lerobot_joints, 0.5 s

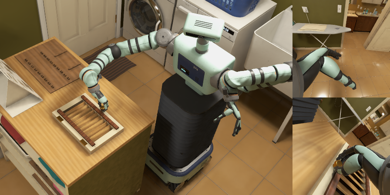R joints 60 50 -33 78 -115 103 85, 552 -213 59, -1 -1 -100, -4 100 -1, 18, tips 12 24 105, 21 53 106, 5 54 105. L joints 50 143 -12 136 -110 98 -45, 370 398 355, 72 2 -69, 26 -93 25, 81, tips 13 10 103, 18 -89 104, 3 -89 105. Torso joints 199. Base. Camera 1316 740 1505, -51 -44 -74, -72 68 10
{"right_j1.pos": 59.6, "right_j2.pos": 50.3, "right_j3.pos": -32.8, "right_j4.pos": 77.7, "right_j5.pos": -114.8, "right_j6.pos": 103.0, "right_j7.pos": 85.3, "right_grip.pos": 22, "right_thumb_x.pos": 12.4, "right_thumb_y.pos": 23.7, "right_thumb_z.pos": 104.8, "right_index_x.pos": 21.3, "right_index_y.pos": 53.4, "right_index_z.pos": 105.8, "right_middle_x.pos": 4.9, "right_middle_y.pos": 54.3, "right_middle_z.pos": 105.4, "left_j1.pos": 49.8, "left_j2.pos": 142.5, "left_j3.pos": -12.3, "left_j4.pos": 135.7, "left_j5.pos": -110.2, "left_j6.pos": 98.3, "left_j7.pos": -44.9, "left_grip.pos": 100, "left_thumb_x.pos": 12.7, "left_thumb_y.pos": 10.3, "left_thumb_z.pos": 103.3, "left_index_x.pos": 17.8, "left_index_y.pos": -89.0, "left_index_z.pos": 104.3, "left_middle_x.pos": 3.4, "left_middle_y.pos": -89.5, "left_middle_z.pos": 105.3, "t1.pos": 198.8, "forward.pos": 0.0, "left.pos": 0.0, "turn_left.pos": 0.0}

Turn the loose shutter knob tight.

{"right_j1.pos": 43.8, "right_j2.pos": 48.6, "right_j3.pos": -19.7, "right_j4.pos": 103.7, "right_j5.pos": -147.5, "right_j6.pos": 90.2, "right_j7.pos": 156.3, "right_grip.pos": 4, "right_thumb_x.pos": 14.5, "right_thumb_y.pos": 31.6, "right_thumb_z.pos": 102.9, "right_index_x.pos": 19.9, "right_index_y.pos": 48.3, "right_index_z.pos": 104.5, "right_middle_x.pos": 5.3, "right_middle_y.pos": 51.1, "right_middle_z.pos": 104.1, "left_j1.pos": 49.3, "left_j2.pos": 142.5, "left_j3.pos": -12.0, "left_j4.pos": 135.7, "left_j5.pos": -110.3, "left_j6.pos": 98.3, "left_j7.pos": -44.8, "left_grip.pos": 100, "left_thumb_x.pos": 12.7, "left_thumb_y.pos": 10.2, "left_thumb_z.pos": 103.3, "left_index_x.pos": 17.8, "left_index_y.pos": -89.0, "left_index_z.pos": 104.3, "left_middle_x.pos": 3.4, "left_middle_y.pos": -89.4, "left_middle_z.pos": 105.3, "t1.pos": 199.0, "forward.pos": 0.0, "left.pos": 0.0, "turn_left.pos": 0.0}
